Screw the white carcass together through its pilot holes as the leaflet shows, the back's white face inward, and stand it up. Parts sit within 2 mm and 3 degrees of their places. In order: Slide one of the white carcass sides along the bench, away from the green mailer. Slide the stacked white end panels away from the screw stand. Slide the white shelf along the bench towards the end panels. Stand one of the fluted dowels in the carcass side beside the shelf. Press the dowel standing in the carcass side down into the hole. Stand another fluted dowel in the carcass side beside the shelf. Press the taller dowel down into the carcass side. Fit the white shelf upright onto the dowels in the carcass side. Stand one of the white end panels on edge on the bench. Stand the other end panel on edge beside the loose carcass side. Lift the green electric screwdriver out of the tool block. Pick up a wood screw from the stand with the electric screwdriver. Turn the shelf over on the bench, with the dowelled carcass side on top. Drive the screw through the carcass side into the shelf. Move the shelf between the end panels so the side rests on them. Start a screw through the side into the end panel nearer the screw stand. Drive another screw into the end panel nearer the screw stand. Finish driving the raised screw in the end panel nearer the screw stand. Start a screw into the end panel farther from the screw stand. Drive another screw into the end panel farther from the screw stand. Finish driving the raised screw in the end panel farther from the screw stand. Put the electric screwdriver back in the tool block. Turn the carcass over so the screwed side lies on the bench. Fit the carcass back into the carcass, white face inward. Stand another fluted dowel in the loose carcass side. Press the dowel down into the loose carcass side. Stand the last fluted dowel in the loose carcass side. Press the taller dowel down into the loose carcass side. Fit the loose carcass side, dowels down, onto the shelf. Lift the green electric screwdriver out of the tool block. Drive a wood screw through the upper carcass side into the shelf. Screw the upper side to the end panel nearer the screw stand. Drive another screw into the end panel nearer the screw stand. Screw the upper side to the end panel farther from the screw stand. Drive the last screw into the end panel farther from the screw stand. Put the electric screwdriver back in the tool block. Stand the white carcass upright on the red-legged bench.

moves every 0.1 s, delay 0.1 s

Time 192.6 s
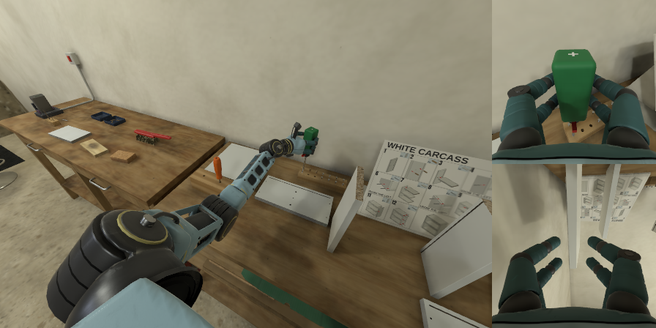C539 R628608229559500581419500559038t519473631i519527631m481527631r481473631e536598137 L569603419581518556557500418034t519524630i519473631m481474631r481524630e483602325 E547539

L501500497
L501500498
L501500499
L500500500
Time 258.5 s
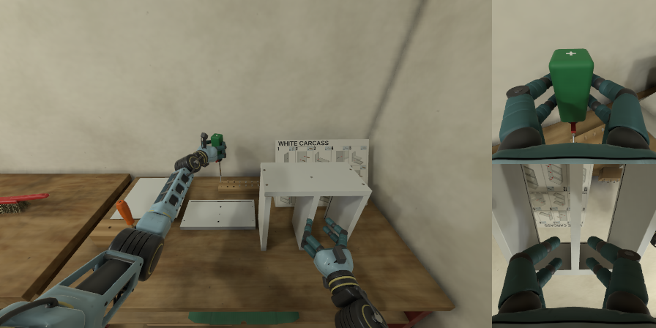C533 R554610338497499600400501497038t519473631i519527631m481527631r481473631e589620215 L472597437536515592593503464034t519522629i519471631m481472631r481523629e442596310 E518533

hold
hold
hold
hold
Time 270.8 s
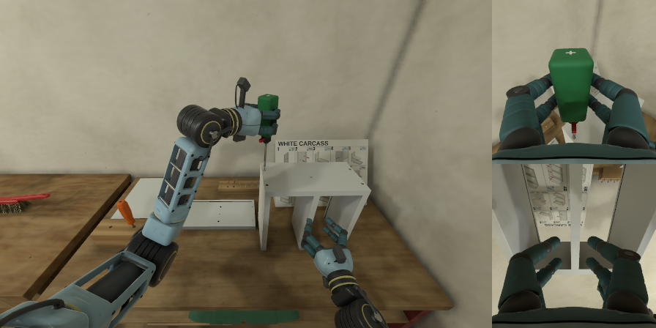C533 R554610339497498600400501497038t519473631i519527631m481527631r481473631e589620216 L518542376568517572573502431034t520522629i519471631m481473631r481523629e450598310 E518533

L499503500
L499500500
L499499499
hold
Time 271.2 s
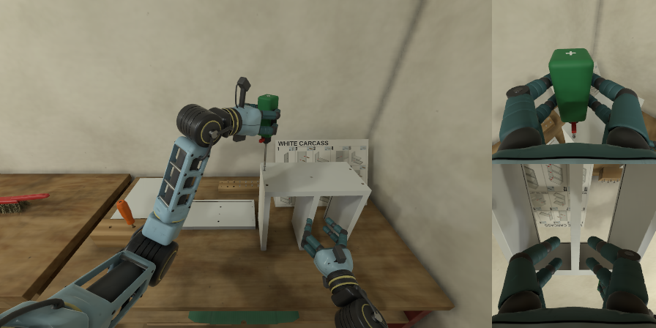C533 R554610339497498600400501497038t519473631i519527631m481527631r481473631e589620215 L518542376567518572573502431034t520522629i519471631m481473631r481523629e450597310 E518533

hold
hold
L499494500
L498489502500500500500
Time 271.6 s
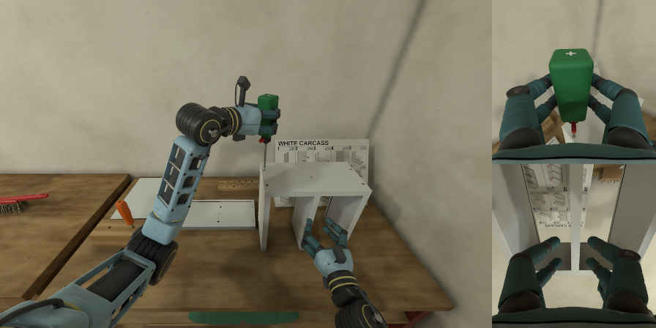C533 R554610338497499600400501497038t519473631i519527631m481527631r481473631e589620215 L518542375567518572573501431034t520522629i519471631m481473631r481523629e450597309 E518533

L496483509500498500500
L493483517501496500500
L490491530501493500500e505488507
L486504542501490500500e503494503
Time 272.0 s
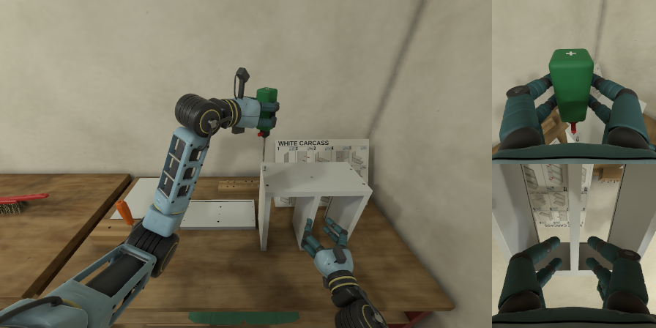C533 R554610338497499600400501497038t519473631i519527631m481527631r481473631e589620214 L517538379566518573574501433034t520522629i519471631m481472631r481523629e451594311 E518533

L484521550500489500500e501501499
L483536554500489500500e497507496
L483548553500491500500e495512493
L484557551500493500500e494514491
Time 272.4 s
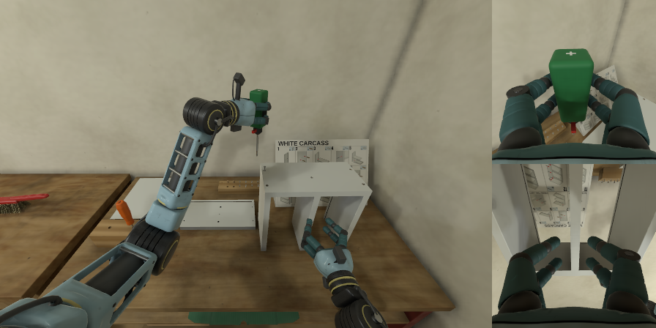C533 R554610338497499600400501497038t519473631i519527631m481527631r481473631e589620214 L512545395558518580581501441034t520522629i519471631m481472631r481523629e451593312 E518533

L486562547501495500500e494514491
L487566543e494512492
L488567540e494509494
L488567538500500500500e494504497
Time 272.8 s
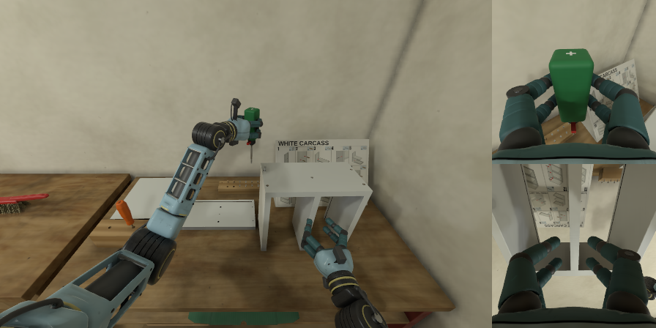C533 R554610338497499600400501497038t519473631i519527631m481527631r481473631e589620214 L508564410554518582583502445034t519522629i519471631m481472631r481523629e449597309 E518533

L489566536500501500500e495499501
L489562533500502500500e497494504
L490554527500502500500e499492506
L491546521
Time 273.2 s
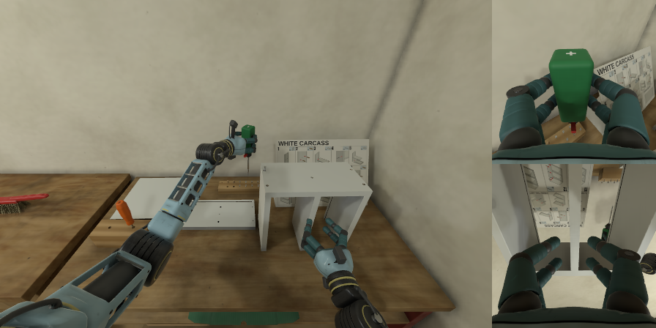C533 R554610338497499600400501497038t519473631i519527631m481527631r481473631e589620214 L506584422555518581582502443034t519522629i519471631m481472631r481523629e447598309 E518533

L493535513500501500500
L495526508
L497517503
L499511500
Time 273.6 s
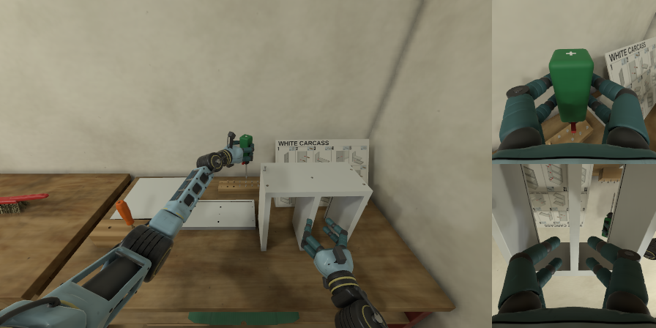C533 R554610338497499600400501497038t519473631i519527631m481527631r481473631e589620214 L504595427557518581582501442034t519522629i519471631m481472631r481523629e447596310 E518533

hold
hold
L500500498
hold
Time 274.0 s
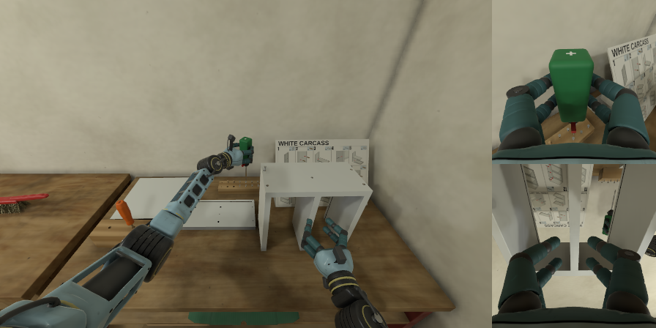C533 R554610338497499600400501497038t519473631i519527631m481527631r481473631e589620214 L503598427556518581582502442034t519522629i519471631m481472631r481523629e447596310 E518533

hold
hold
L500502498
L500507498
L500512498
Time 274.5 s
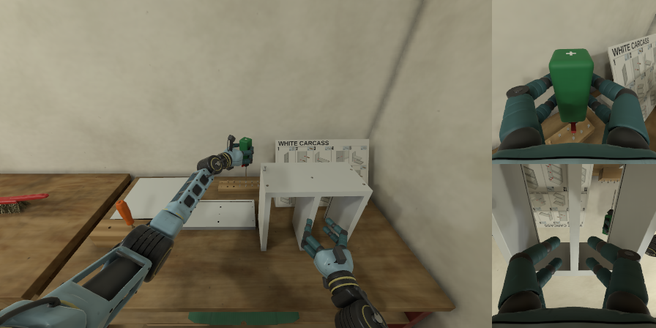C533 R554610338497499600400501497038t519473631i519527631m481527631r481473631e589620214 L503598427556518581582502442034t519522629i519471631m481472631r481523629e447595310 E518533

L500514498
L500513499
L500510499
L499507499
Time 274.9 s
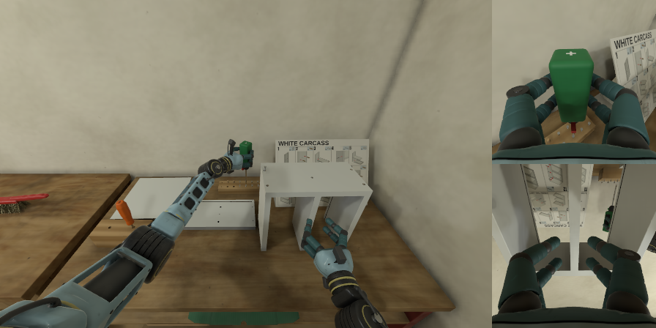C533 R554610338497499600400501497038t519473631i519527631m481527631r481473631e589620214 L503603427557518581582502442034t519522629i519471631m481472631r481523629e448596310 E518533

L498504498
L498502497
L499500496
L500499496
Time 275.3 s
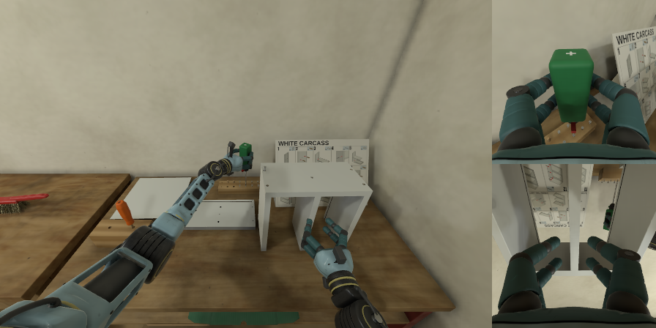C533 R554610338497499600400501497038t519473631i519527631m481527631r481473631e589620214 L503605427556518581582502442034t519522629i519471631m481472631r481523629e448596310 E518533

L501500496
L502500497
L502500498
L502501499
